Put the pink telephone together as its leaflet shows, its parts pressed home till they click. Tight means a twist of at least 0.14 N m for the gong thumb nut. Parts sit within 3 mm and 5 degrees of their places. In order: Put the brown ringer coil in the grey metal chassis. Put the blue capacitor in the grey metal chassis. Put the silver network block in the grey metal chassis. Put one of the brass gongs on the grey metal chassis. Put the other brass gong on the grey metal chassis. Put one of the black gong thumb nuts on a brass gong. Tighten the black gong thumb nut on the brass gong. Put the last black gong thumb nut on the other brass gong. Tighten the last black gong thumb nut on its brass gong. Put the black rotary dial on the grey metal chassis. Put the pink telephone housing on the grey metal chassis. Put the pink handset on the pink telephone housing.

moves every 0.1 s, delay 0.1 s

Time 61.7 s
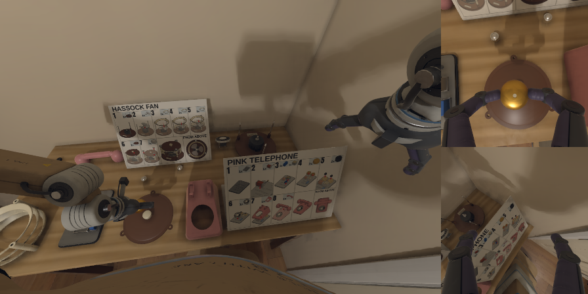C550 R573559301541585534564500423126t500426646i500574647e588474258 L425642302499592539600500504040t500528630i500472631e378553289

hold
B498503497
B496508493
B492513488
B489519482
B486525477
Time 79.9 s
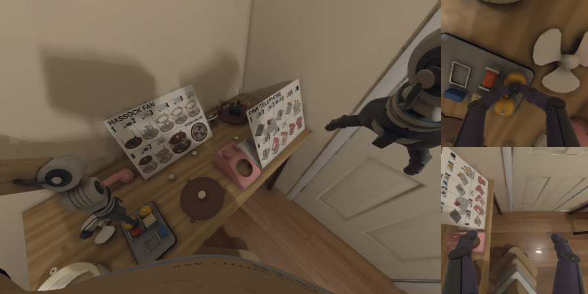C550 R573559301541585534564500423126t500426646i500574647e588474258 L414651291500600500412500547013t500516645i500486645e369555277

L500500498500556500500
L500499498501558501500e501496504
L499499498501556501500
L499499498500556501500
L499500498500556500500
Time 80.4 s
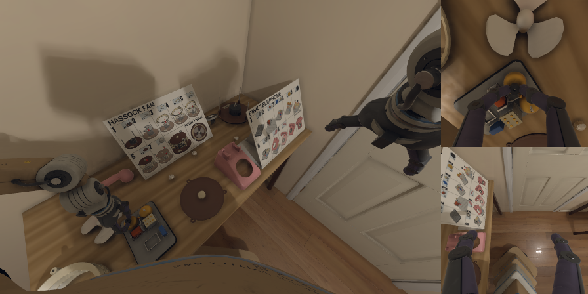C550 R573559301541585534564500423126t500426646i500574647e587474258 L414651291500600500492500600013t500516645i500486645e369554277

L499500498500557500500
L499499499500558501500
L499499499500557501500i500518492
L499499500500556500500
L499499500500556500500e501496503
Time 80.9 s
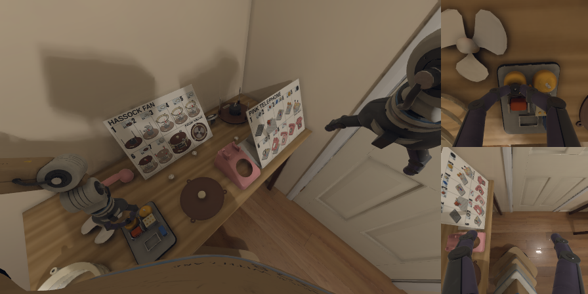C550 R573559301541585534564500423126t500426646i500574647e587474258 L414651290500600500581500559013t500516645i500486645e370554278

L499499500501557500500
L499499500501556500500
L500500500500557500500t500489496i500514495
L500500500500557501500t500496499i500505499
L500499500500553501500t500501500i500499500
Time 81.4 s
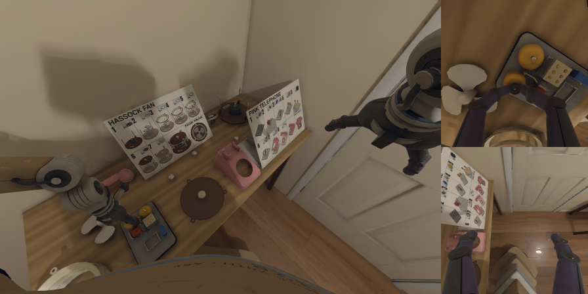C550 R573559302541585534564500423126t500426646i500574647e588474258 L414652291500600500593500463014t500516645i500486646e370552278

L500499500501535500500t500503500i500497500
L500499500500515500500
hold
hold
L501499499501477500500
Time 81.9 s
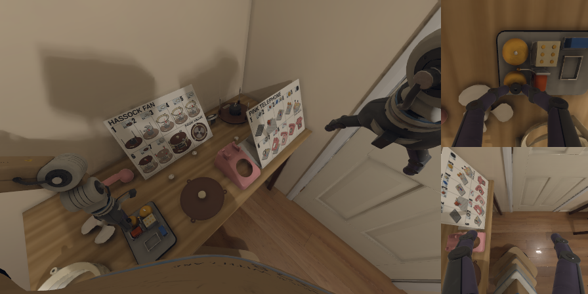C550 R573559301541585534564500423126t500426646i500574647e588474258 L413652291500600500570500429020t500520645i500483646e370552279

L501499499501454500500e500499501
L501498499500443500500
L502498499500442500500
L501498499500443500500
L501498499500443500500t500499500i500499500
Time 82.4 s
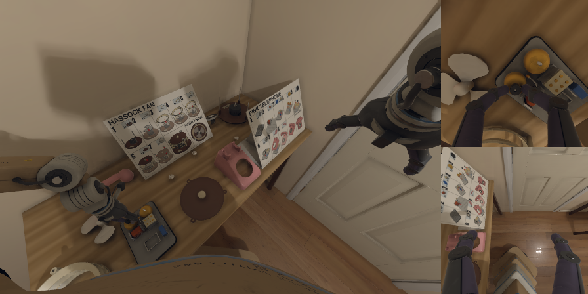C550 R573559301541585534564500423126t500426646i500574647e588474258 L414652291500600500600500504020t500520645i500483646e370552279

L500498499500443500500t500500501i500498500
L501499499500443500500
L501499499500442500500i500498500e501500501
L501498499500442500500t500501500i500498501
L501498499500442500500
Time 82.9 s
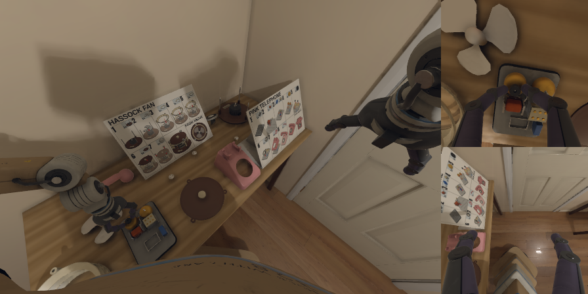C550 R573559301541585534564500423126t500426646i500574647e588474258 L413652291500600500549500587022t500520646i500481646e370554278

L501499498500443500500
L501499499500443501500
L501498499500443501500
L501498499500442500500e501500501
L501498498500443500500
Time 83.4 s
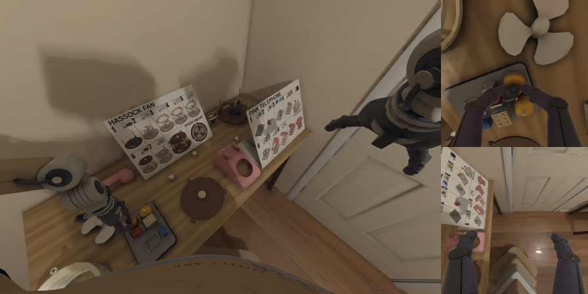C550 R573559301541585534564500423126t500426646i500574647e588474258 L414651291500600500451500587024t500521646i500480647e370555277

L501498499500441500500
L501498499500441500500
L500499499500442500500
L501499499500442500500
L501498499500441500500e501500501
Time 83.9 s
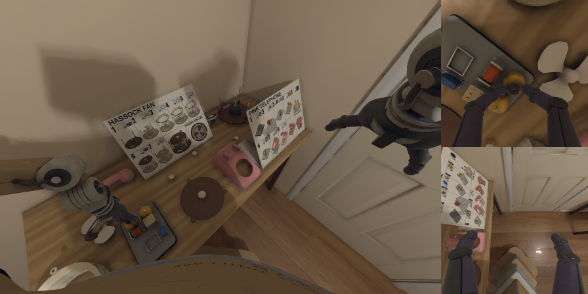C550 R573559301541585534564500423126t500426646i500574647e588474258 L414651291500600500400500503024t500521646i500480647e369555276

L501498499500441500500
L501498499500443500500
L501499499500443500500
L501498499501442500500
L501498499501442500500t500495500i500505500
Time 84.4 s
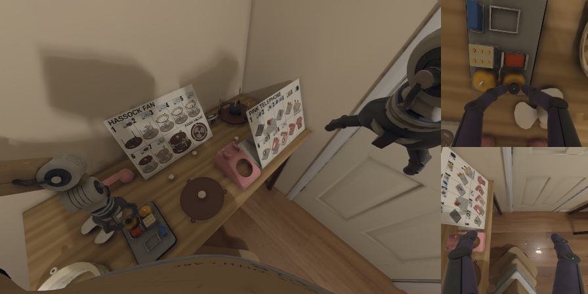C550 R573559301541585534564500423126t500426646i500574647e588474258 L414651291500600500446500416024t500521646i500480647e369556276

L500499498500442500500e500499501
L500499499500446500500t500495500i500506500
L501498499500465500500t500499500i500502500
Lt500494497i500509496
L501499499500498500500t500488495i500517493
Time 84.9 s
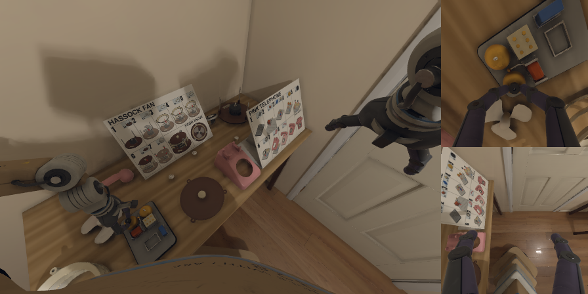C550 R573559301541585534564500423126t500426646i500574647e588474258 L414651291500600500526500403017t500517646i500483647e369556276

Lt500485493i500522489
L501498499500504500500i500521490
L501498499500523500500t500485494i500521490
L501498499500544500500
L501498499500556500500
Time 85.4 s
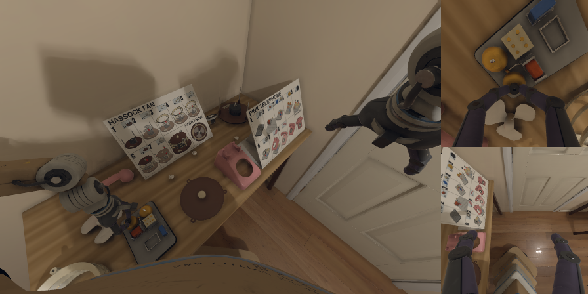C550 R573559301541585534564500423126t500426646i500574647e588474258 L414651291500600500506500400013t500515645i500485646e369556276

L501498499500558500500
L501498499500557500500
L501498499500558500500e501497503
L501498498500559500500
L501498498500558500500
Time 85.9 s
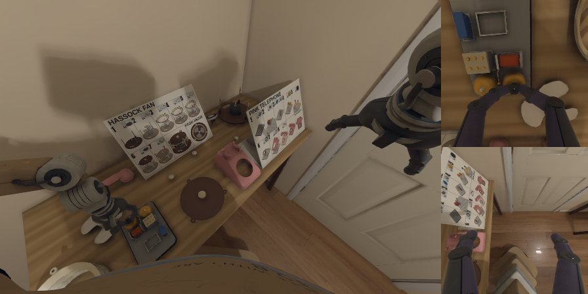C550 R573559301541585534564500423126t500426646i500574647e588474258 L414651291500600500418500443013t500515645i500485646e369556276

L501498498500558500500
L500498498501558500500
L500498498501558500500e502496503
L500498498500557501500
L501498499500557501500
